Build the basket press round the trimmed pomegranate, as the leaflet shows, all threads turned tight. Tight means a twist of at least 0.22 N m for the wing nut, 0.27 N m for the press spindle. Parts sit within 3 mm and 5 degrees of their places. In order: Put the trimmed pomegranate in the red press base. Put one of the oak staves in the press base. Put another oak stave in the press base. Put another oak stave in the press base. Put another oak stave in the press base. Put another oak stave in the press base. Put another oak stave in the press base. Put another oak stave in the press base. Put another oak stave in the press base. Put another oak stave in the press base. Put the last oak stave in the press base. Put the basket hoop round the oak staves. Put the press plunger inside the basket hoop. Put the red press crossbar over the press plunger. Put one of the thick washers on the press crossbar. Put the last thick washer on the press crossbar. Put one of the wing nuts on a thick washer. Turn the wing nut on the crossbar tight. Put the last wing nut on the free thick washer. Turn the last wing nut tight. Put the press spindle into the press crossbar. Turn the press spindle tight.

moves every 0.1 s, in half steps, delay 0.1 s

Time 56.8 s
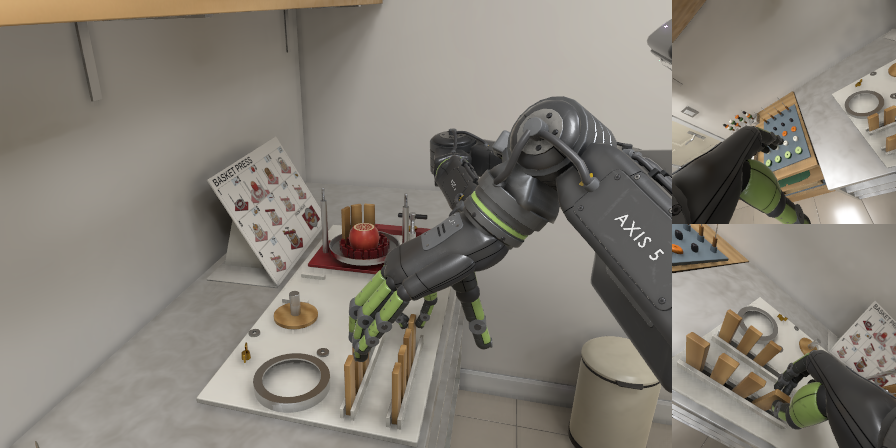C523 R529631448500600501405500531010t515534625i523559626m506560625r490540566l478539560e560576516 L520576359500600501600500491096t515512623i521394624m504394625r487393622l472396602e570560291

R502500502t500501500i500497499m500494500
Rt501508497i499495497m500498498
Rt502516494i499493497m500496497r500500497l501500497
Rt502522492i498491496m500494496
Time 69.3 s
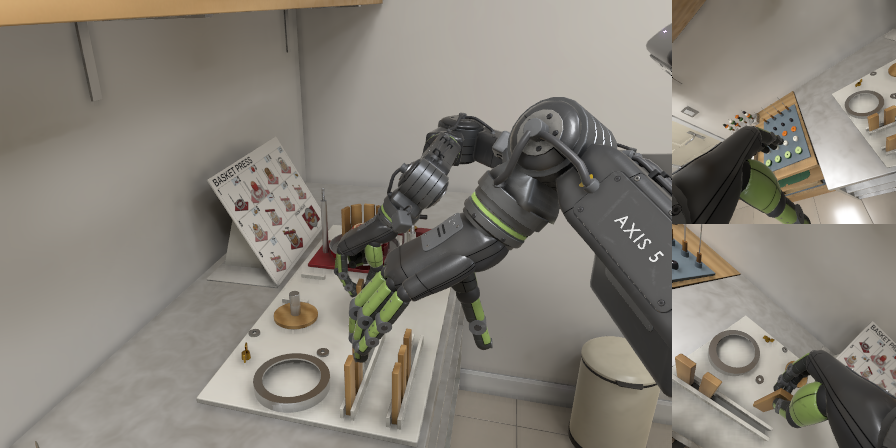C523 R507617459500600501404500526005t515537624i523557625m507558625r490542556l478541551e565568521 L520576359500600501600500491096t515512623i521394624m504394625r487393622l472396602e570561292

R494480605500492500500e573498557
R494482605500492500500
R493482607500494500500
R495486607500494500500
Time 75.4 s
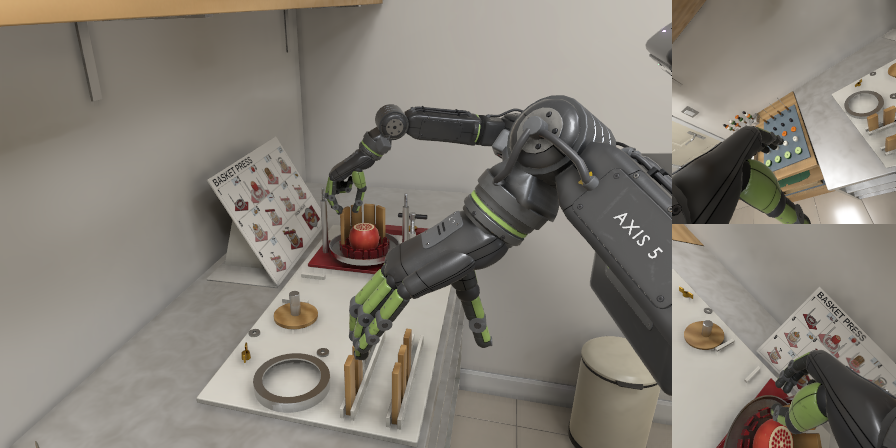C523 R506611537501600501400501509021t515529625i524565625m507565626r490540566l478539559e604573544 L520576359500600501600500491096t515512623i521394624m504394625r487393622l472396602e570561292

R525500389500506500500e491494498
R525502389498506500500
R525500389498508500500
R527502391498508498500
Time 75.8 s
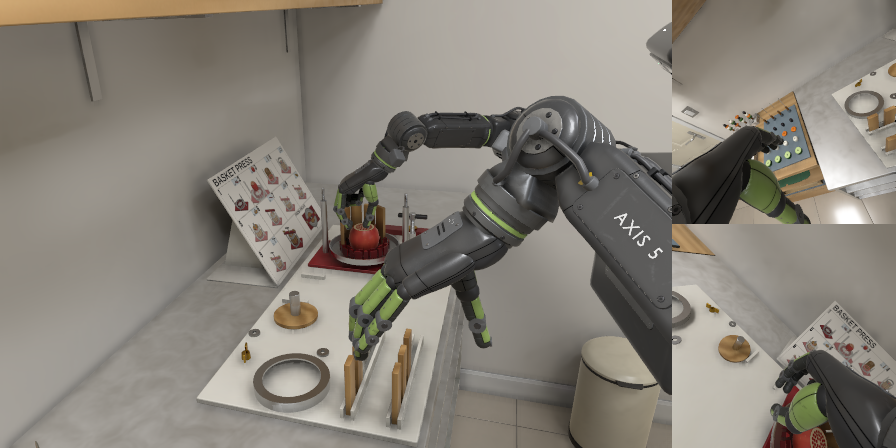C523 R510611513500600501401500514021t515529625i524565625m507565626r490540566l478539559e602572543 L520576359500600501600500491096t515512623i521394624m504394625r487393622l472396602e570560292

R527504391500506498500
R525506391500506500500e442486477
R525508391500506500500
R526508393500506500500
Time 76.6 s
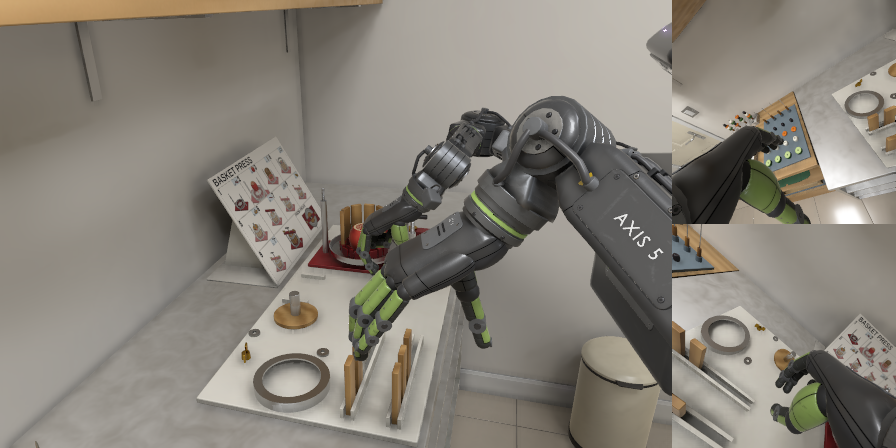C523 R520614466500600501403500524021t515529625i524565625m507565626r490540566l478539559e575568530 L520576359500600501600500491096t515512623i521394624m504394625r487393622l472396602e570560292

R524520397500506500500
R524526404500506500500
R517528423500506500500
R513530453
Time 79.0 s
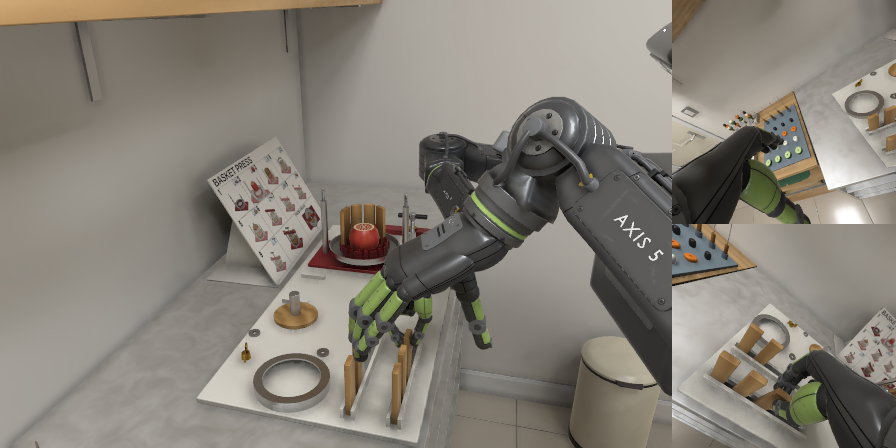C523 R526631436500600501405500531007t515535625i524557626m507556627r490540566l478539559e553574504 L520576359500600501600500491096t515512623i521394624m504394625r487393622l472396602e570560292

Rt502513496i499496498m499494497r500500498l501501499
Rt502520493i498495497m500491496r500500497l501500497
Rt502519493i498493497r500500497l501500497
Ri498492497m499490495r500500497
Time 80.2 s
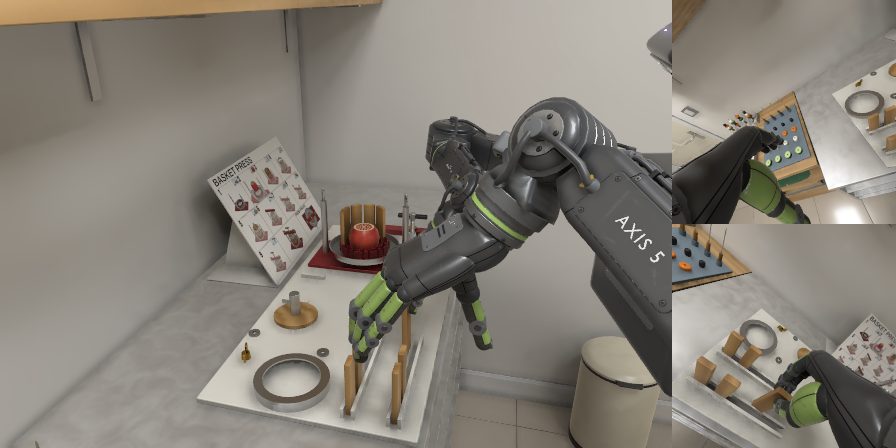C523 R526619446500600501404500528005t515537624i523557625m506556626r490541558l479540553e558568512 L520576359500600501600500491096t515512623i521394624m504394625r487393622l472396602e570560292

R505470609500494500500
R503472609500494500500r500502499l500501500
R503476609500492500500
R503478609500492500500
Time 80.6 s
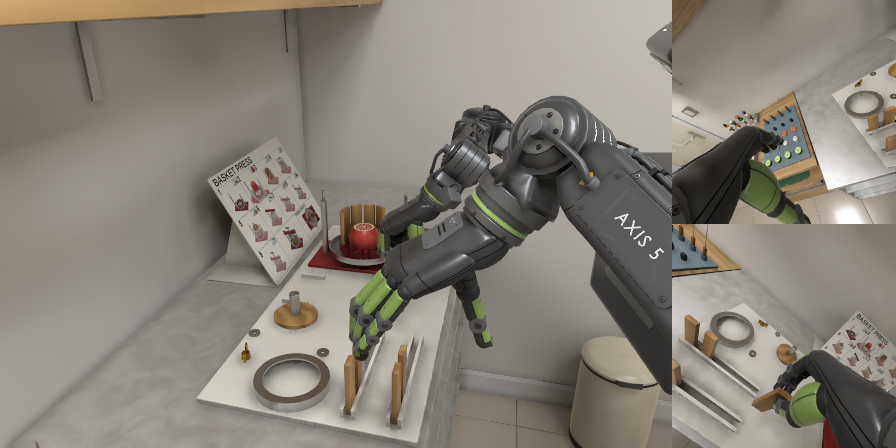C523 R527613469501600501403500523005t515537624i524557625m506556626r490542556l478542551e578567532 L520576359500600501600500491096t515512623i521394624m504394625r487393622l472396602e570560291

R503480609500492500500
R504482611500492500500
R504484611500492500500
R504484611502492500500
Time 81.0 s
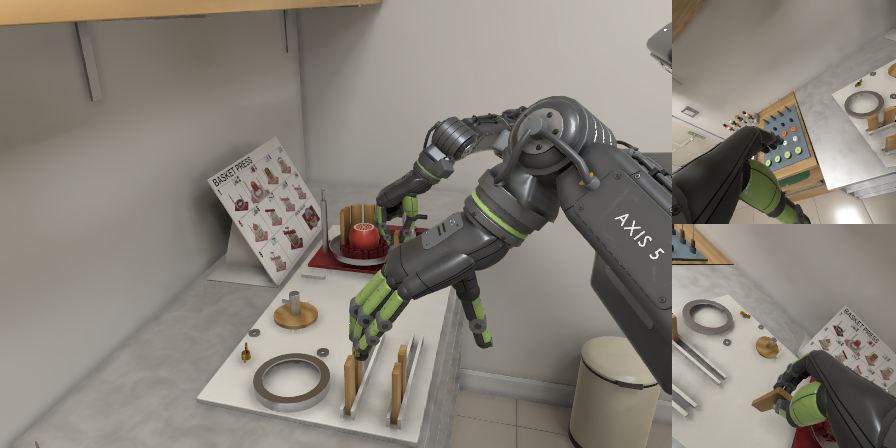C523 R528609494501600500401501517005t515537624i524557625m506556626r490543556l478542551e602571543 L520576359500600501600500491096t515512623i521394624m504394625r487393622l472396602e570560291

R503486609502492500500
R503488609500492500500
R503490609500492500500
R504492611502492502500
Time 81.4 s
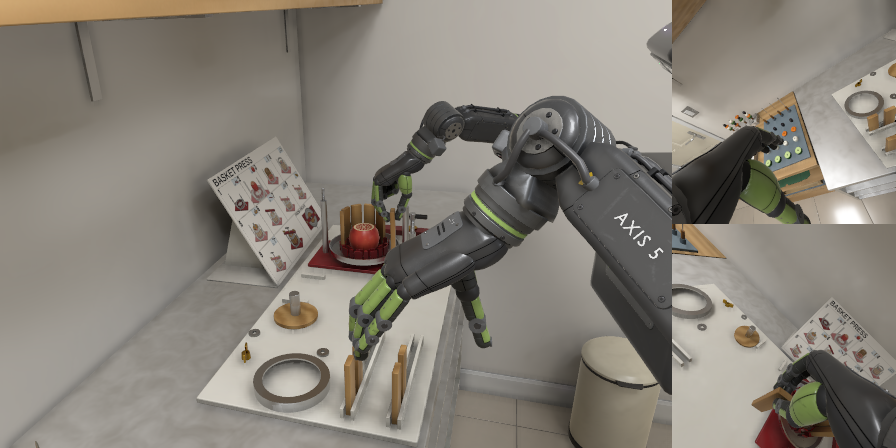C523 R529607518502600500401502511005t515537624i524557625m506556626r490543556l478542551e619574546 L520576359500600501600500491096t515512623i521394624m504394625r487393622l472396602e570560292

R503496609502492502500
R505500605502494500500
R504506599502494500500
R502510583502494500500
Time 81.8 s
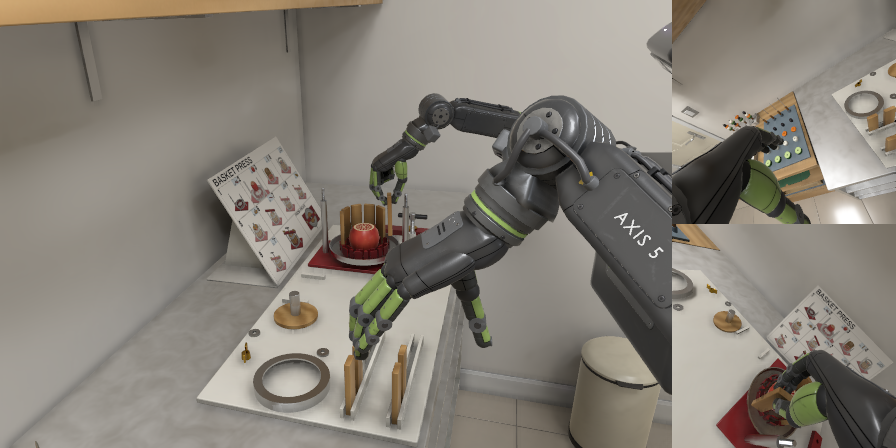C523 R529607542502600501400502506005t515537624i524557625m506556626r490543556l478542551e626575546 L520576359500600501600500491096t515512623i521394624m504394625r487393622l472396602e570560292

R503518565502494500500
R503526544
R504532528500498502500
R502530512500498502500
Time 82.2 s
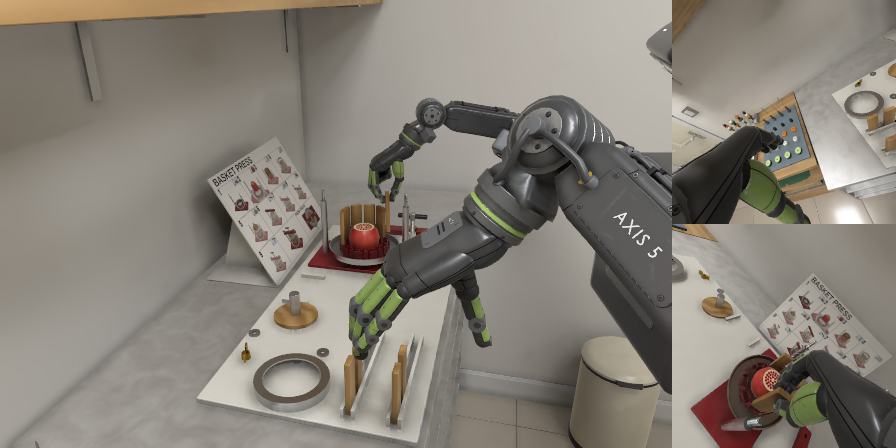C523 R530612555502600501400502502005t515537624i524557625m506556626r490543556l478542551e626575546 L520576359500600501600500491096t515512623i521394624m504394625r487393622l472396602e570560292

R502524502
R502512498
hold
hold
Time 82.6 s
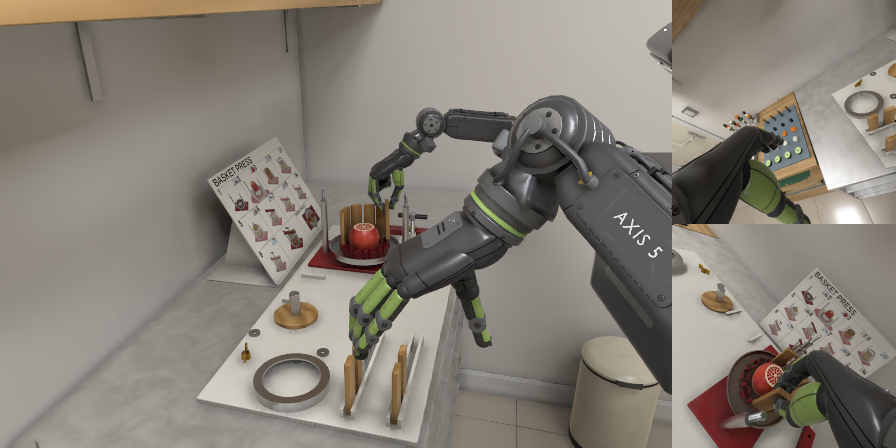C523 R530617556501600501400501502005t515537624i524557625m506556626r490543556l478542551e627575546 L520576359500600501600500491096t515512623i521394624m504394625r487393622l472396602e570560292

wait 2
R503496495
hold
R501496496
hold
Rt500517494m500491496
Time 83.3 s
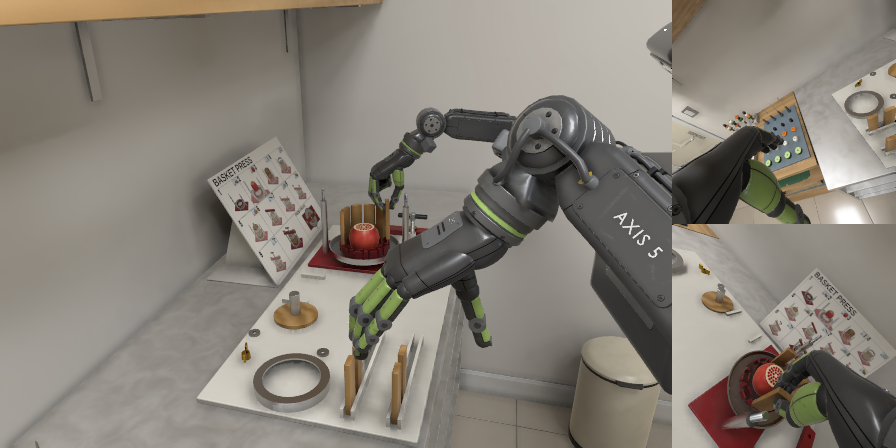C523 R530617556501600501400501502005t515537624i524557625m506556626r490543556l478542551e627575546 L520576359500600501600500491096t515512623i521394624m504394625r487393622l472396602e570560292

R502496498
R502496500500498500500
R500496502498496502500
R498498502499496504500
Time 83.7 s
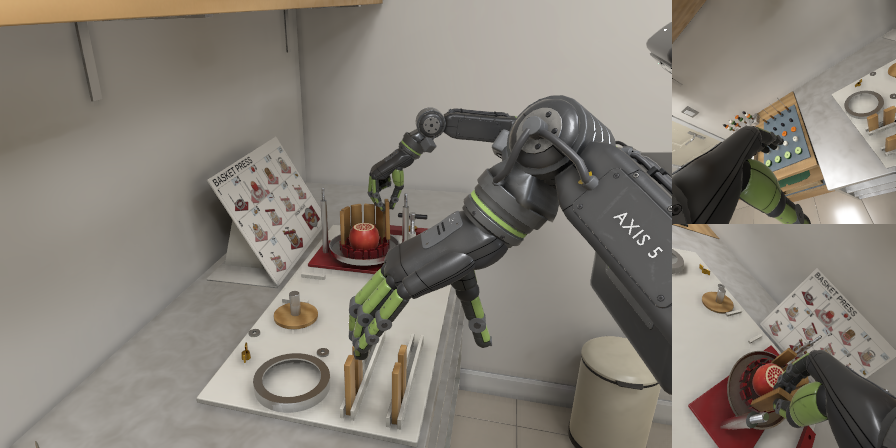C523 R530616556501600501400501501005t514537624i524557625m507557626r490543556l478542551e627575546 L520576359500600501600500491096t515512623i521394624m504394625r487393622l472396602e570560292

R500502502501496504500
R502506500
R504512497500500500500
R501516496
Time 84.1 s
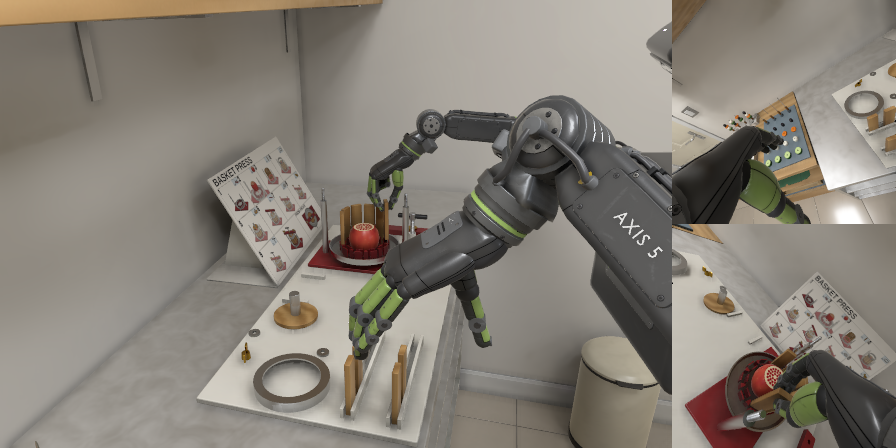C523 R529617556499600501400499498005t514537624i524557625m507557626r490543556l478542551e627576546 L520576359500600501600500491096t515512623i521394624m504394625r487393622l472396602e570560292

R502518498
R502518498
R502518498
R504514497
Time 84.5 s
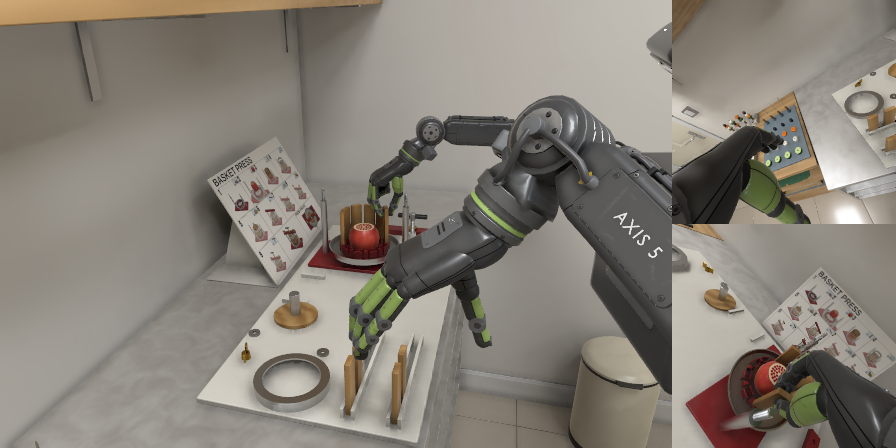C523 R529622556499600501400499498005t514537624i524557625m507557626r490543556l478542551e627576546 L520576359500600501600500491096t515512623i521394624m504394625r487393622l472396602e570560292

R504506497
hold
hold
Rt501510497i499495498m499495497
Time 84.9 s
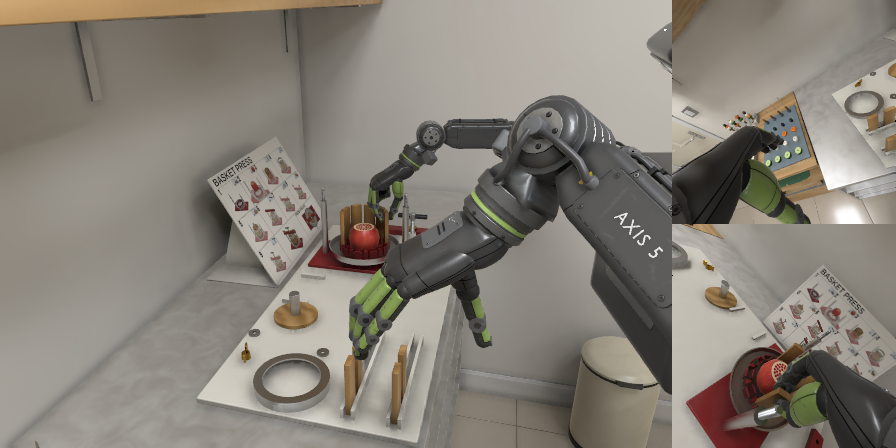C523 R529624556499600501400499498005t514537624i524557625m507556626r490543556l478542551e628576546 L520576359500600501600500491096t515512623i521394624m504394625r487393622l472396602e570560292

Rt500501500i500499500m500499500
Rt500498500i500502500m500502500
Rt500496500i500504500m500504500
Rt500495500i500506500m500506500r500499502l500499501
Rt501497500i500504500m500505500r500498504l501498503
Rm499502500r500497505l501497504
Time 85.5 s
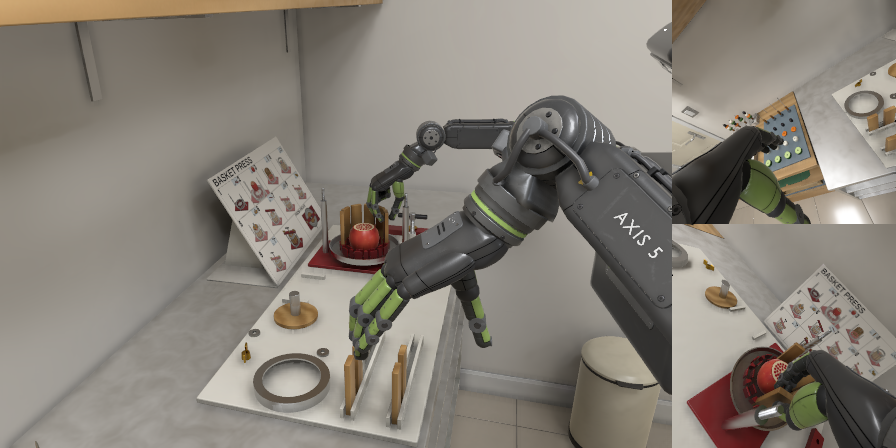C523 R529624556499600501400499498014t514532625i524561625m507561626r490543556l478542551e628576546 L520576359500600501600500491096t515512623i521394624m504394625r487393622l472396602e570560292

Rr500499506l501499505
R502490498
R500476500m500499499r500500504l500500503
R502460498t500497500i500503500m500502499
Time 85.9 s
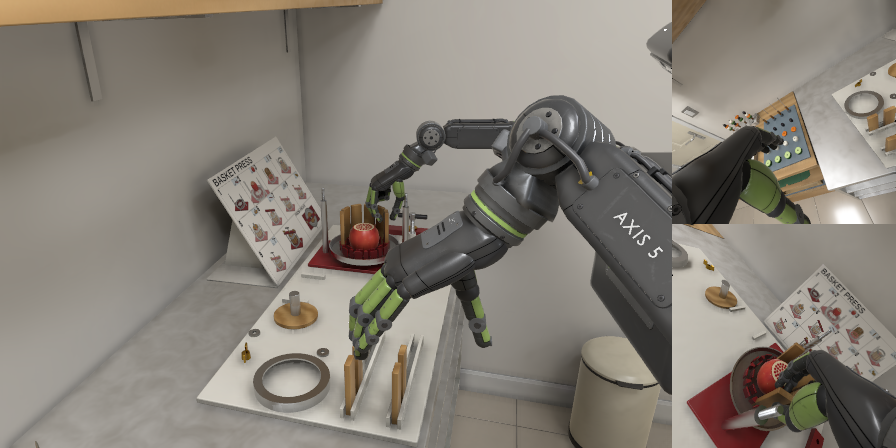C523 R529624556499600501400499498017t515531625i524563625m506563626r490541563l479539557e628576546 L520576359500600501600500491096t515512623i521394624m504394625r487393622l472396602e570560292

R501448494r500500502l500500502
R498440478500502500500i500502500r500500501
R492440449500506500500
R488448421500508500500
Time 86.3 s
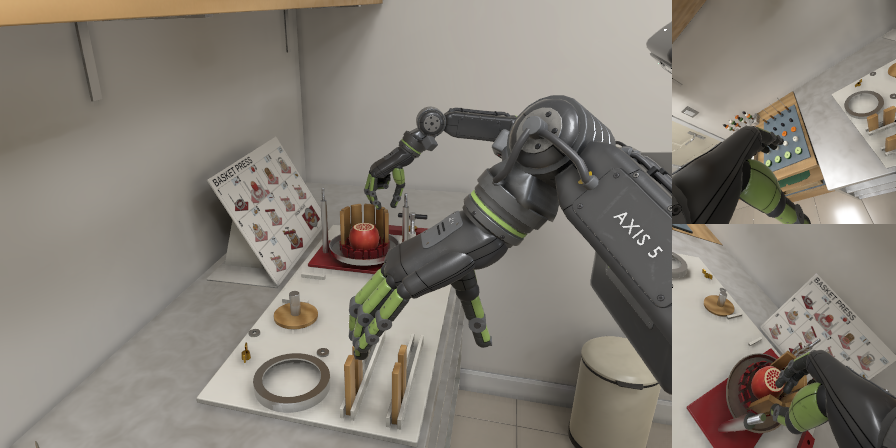C523 R529614554499600501400499499022t515528625i524565625m506565625r490540566l478539559e627575546 L520576359500600501600500491096t515512623i521394624m504394625r487393622l472396602e570560292

R484464401500508500500
R483478393500506500500
R482488391500506498500
R482496391500508498500
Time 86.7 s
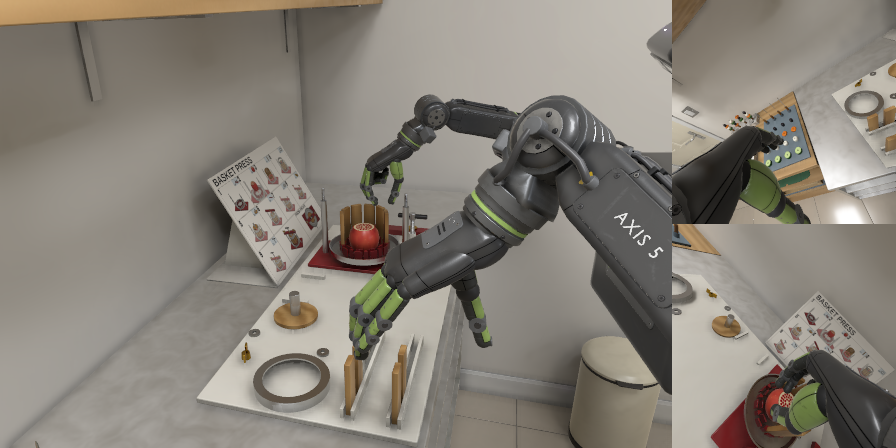C523 R525606535499600501400499505022t515528625i524565625m506565625r490540566l478539560e622575546 L520576359500600501600500491096t515512623i521394624m504394625r487393622l472396602e570560292

R482500391500508500500
R482502391500508500500e439492492
R483504393500508500500e433488489
R483506393498506500500e423492483
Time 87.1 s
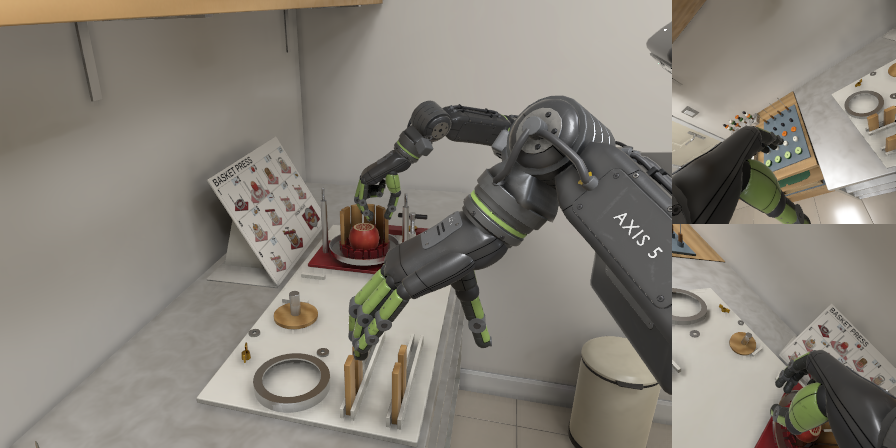C523 R520606512500600502401499511022t515528625i524565625m506565625r490540566l478539560e610574545 L520576359500600501600500491096t515512623i521394624m504394625r487393622l472396602e570560292

R484510391498506498500e416496476
R482510391500508498500e405492466
R483512393500508500500e406494460
R483512393500508500500e407496453
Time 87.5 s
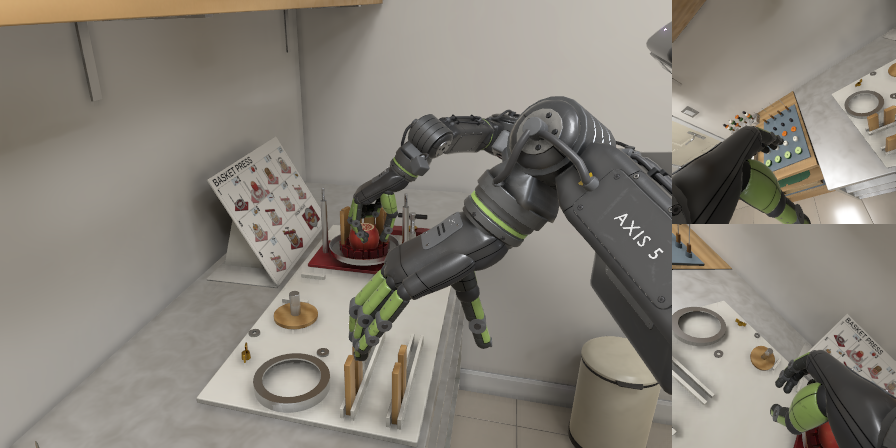C523 R516608488500600501401500516022t515528625i524565625m506565625r490540566l478539560e592572540 L520576359500600501600500491096t515512623i521394624m504394625r487393622l472396602e570560292

R483514395500508500500e407496443
R483516395500508500500e409498434
R483518395500508500500e414498427
R483520395498508500500
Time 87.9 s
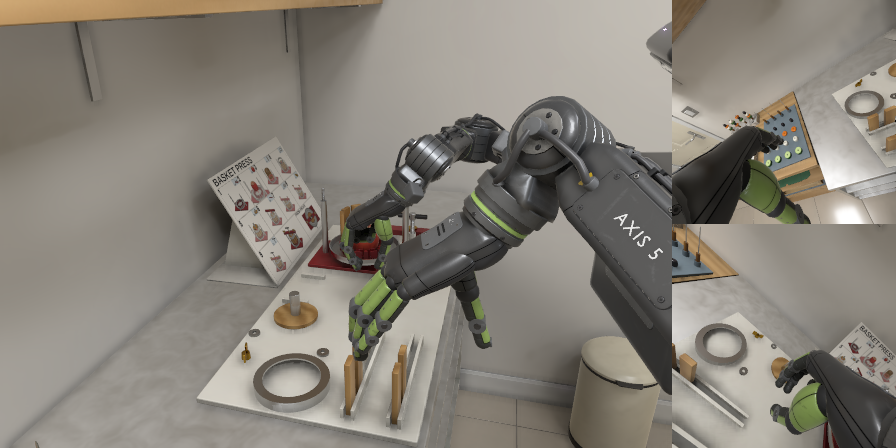C523 R511612465500600501402500522022t515528625i524565625m506565625r490540566l478539560e571571527 L520576359500600501600500491096t515512623i521394624m504394625r487393622l472396602e570560292

R481524396498506500500
R482530400500506500500
R486532407500508500500
R489532425e461514428
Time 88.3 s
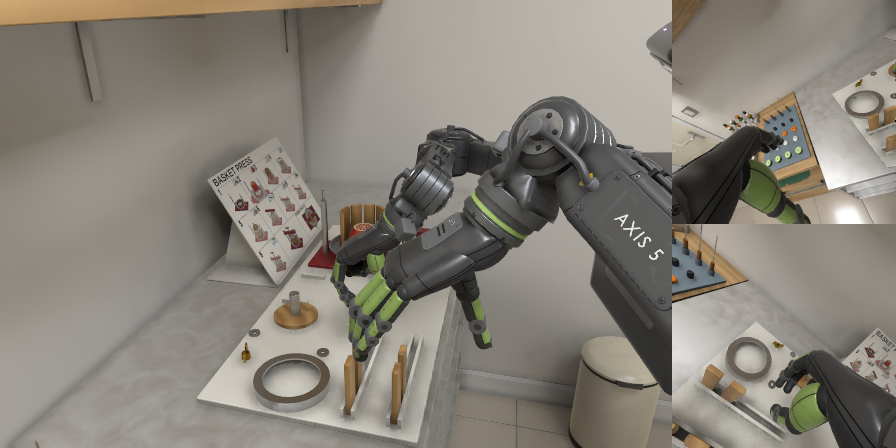C523 R507617443500600501404500527022t515528625i524565625m506565625r490540566l478539560e555573508 L520576359500600501600500491096t515512623i521394624m504394625r487393622l472396602e570560291

R495530452500504500500e476512454
R498522478e487512476
Re496506493
R502502502
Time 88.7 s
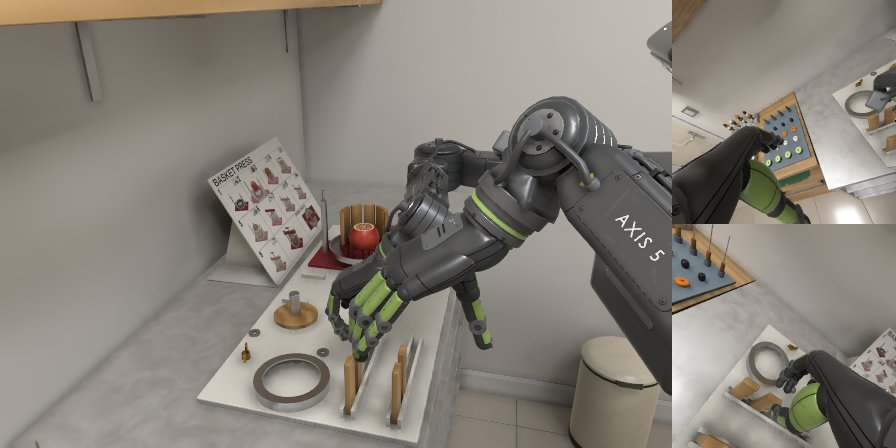C523 R504624430501600501405500531022t515528625i524565625m506565625r490540566l478539560e549576497 L520576359500600501600500491096t515512623i521394624m504394625r487393622l472396602e570560292

hold
hold
R502498502
hold
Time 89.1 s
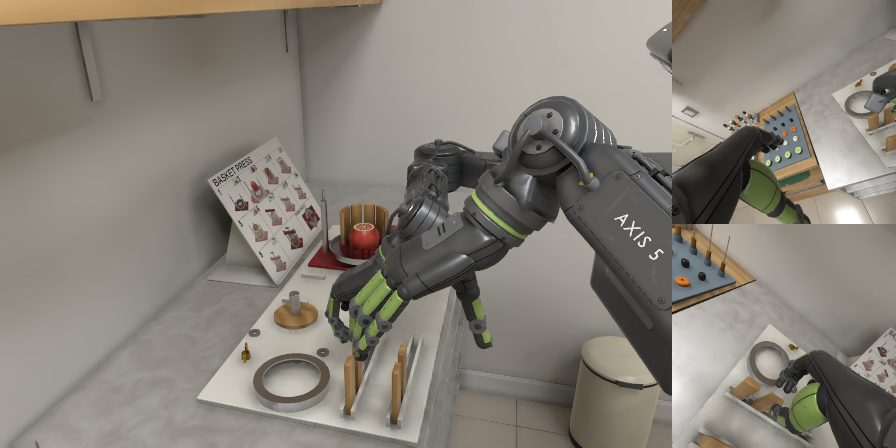C523 R504624430500600501405500530022t515528625i524565625m506565625r490540566l478539560e549576496 L520576359500600501600500491096t515512623i521394624m504394625r487393622l472396602e570560291

R503498505
R504498507
hold
hold
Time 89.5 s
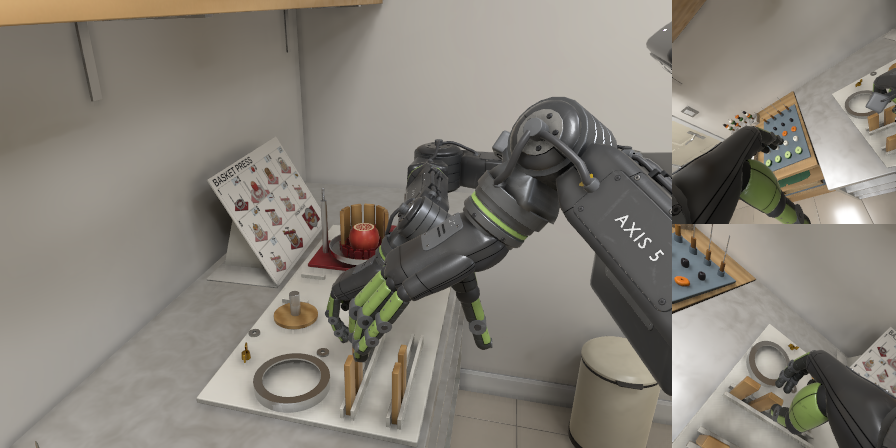C523 R505624431501600501405500530022t515528625i524565625m506565625r490540566l478539560e549576497 L520576359500600501600500491096t515512623i521394624m504394625r487393622l472396602e570560291

hold
R502512502
R502526502t500506500i500495500m500496500
R502532502
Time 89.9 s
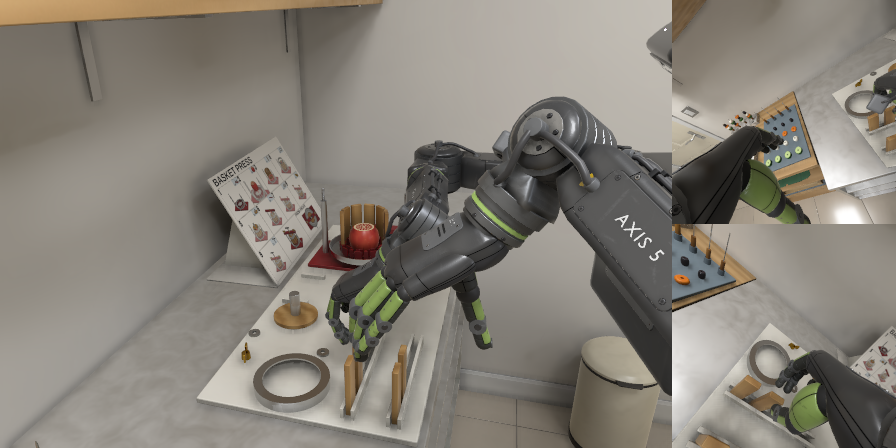C523 R505626431501600501405500530022t515528625i524565625m506565625r490540566l478539560e549577497 L520576359500600501600500491096t515512623i521394624m504394625r487393622l472396602e570560291

R503528504498502502500t500506500i500495500m500496500
R503516504t500505500i500495500m500496500
R502504502500500500500t500505500i500495500m500496500
Rt500505500i500494500m500496500
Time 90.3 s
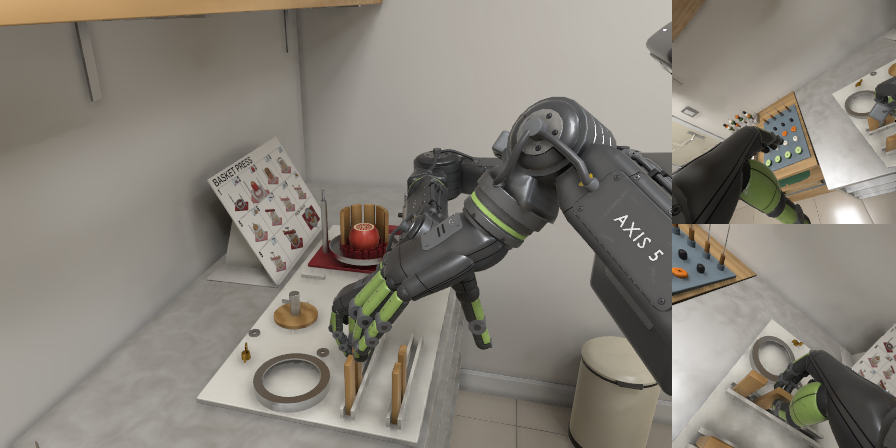C523 R505631431500600501405499531009t515535625i524558626m506559625r490540566l478539560e549580497 L520576359500600501600500491096t515512623i521394624m504394625r487393622l472396602e570560291

Rt500504499i500498499m500499500
Rt501510496i499496498m500497498r500500498l501500499
Rt502517494i498493497m500494497r500500497l501500497
Rt502518493i498491497m499492496r500500497
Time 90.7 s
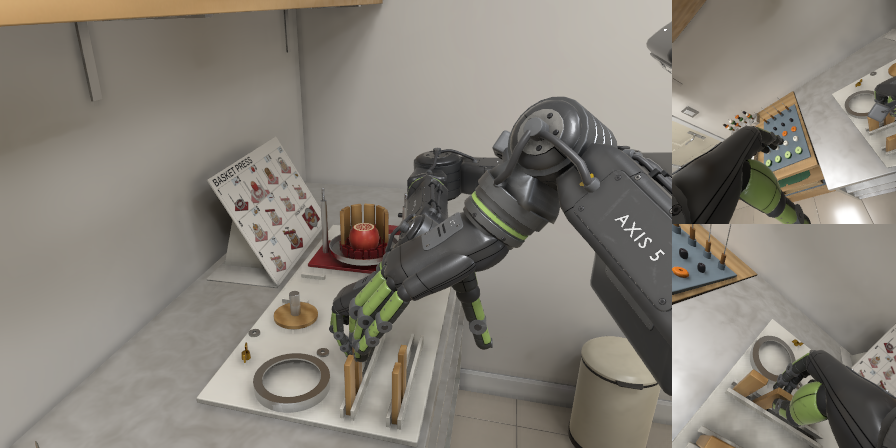C523 R505631431500600501405500531006t515537625i524557626m506558625r490540565l479539559e549580497 L520576359500600501600500491096t515512623i521394624m504394625r487393622l472396602e570560291

Rr500500497l501500497
R502494502i498490497r500500497
R502482502r500500497l500500498
R503466504i498490496r500500497l500500498
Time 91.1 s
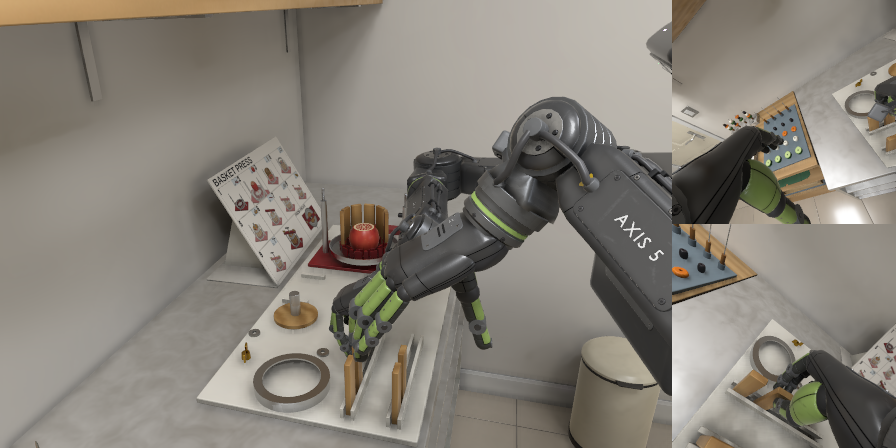C523 R505631431500600501405500531005t515538624i524557626m506558625r490540561l479539555e549580497 L520576359500600501600500491096t515512623i521394624m504394625r487393622l472396602e570560291

R502454512500496500500e503472514
R501450524500492500500m500492497r500501497l500501498e511466524
R501452555500486500500
R501458586500480500500
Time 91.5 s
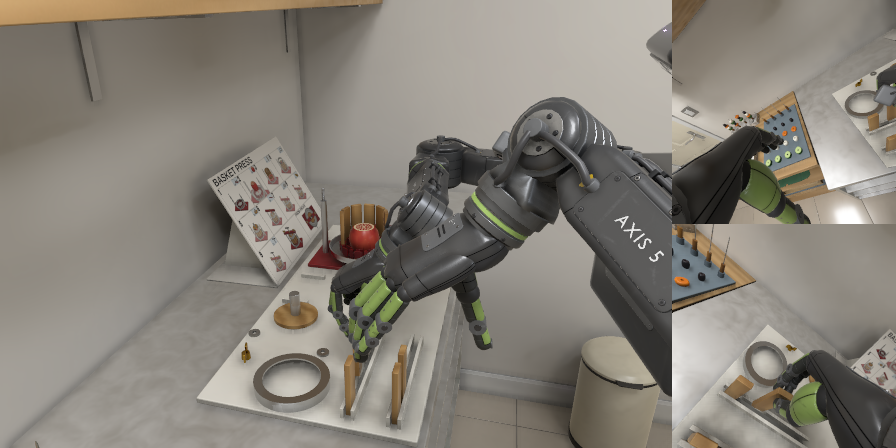C523 R505622434500600501404500527005t514537624i524557625m506558625r490541558l479540553e550575500 L520576359500600501600500491096t515512623i521394624m504394625r487393622l472396602e570560292

R502466604498476500500i498491497r499501499l500501499
R501472608498476500500
R501476608500476500500e578496586
R501478608500476500500r500502499l500501499e583494577
